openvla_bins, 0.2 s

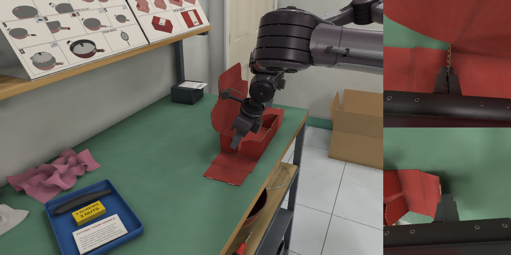R 312 -87 1220, -17 98 8, 45 0 89, 0. L 135 52 942, -28 77 57, 46 -41 79, 2. Base. Camera 512, -5 -89 -44

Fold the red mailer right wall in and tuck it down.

123 116 112 107 125 142 12 128 128 128 128 128 128 0 128 128 128
